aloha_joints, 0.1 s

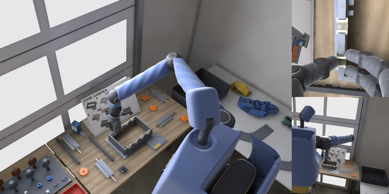R joints 86 35 -110 103 -67 -16 -15, 742 -168 92, 12 -1 -99, -98 15 -12, 11, tips 0 -15 176, 15 17 177, -15 18 177. Torso joints 900. Base. Camera -164 689 1736, 42 -55 -72, -76 -64 5
[1.496, 0.615, -1.916, 1.804, -1.169, -0.273, -0.258, 0.07, 0.000, -0.015, 0.176, 0.015, 0.017, 0.177, -0.015, 0.018, 0.177, 0.900, 0.000, 0.000, 0.000]

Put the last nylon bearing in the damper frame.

[1.487, 0.615, -1.918, 1.799, -1.160, -0.281, -0.264, 0.00, 0.000, -0.009, 0.174, 0.015, 0.012, 0.176, -0.015, 0.013, 0.175, 0.900, 0.000, 0.000, 0.000]
